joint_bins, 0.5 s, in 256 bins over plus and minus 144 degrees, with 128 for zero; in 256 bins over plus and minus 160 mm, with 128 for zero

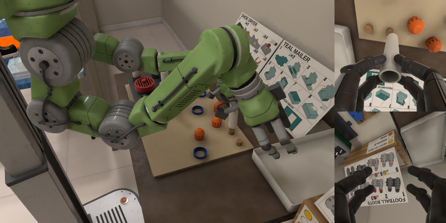R joints 39 -23 86 77 131 133 41, 448 -493 417, 44 -36 -82, 62 78 0, 60, tips 18 -38 147, 18 38 147, -18 38 147, -18 -38 147. L joints -34 36 25 34 15 -90 -31, 649 -129 182, 37 -2 -93, 5 100 0, 12, tips 20 13 145, 18 -15 146, -18 -13 145, -18 14 144. Torso joints 778. Base. Camera 64 -731 839, 33 69 -65, 88 -47 -6

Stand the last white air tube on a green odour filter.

128 128 128 128 128 128 128 122 128 128 128 128 128 128 128 128 128 128 128 128 130 107 150 141 137 101 154 0 128 128 128 128 128 128 128 128 128 128 128 128 130 128 128 128
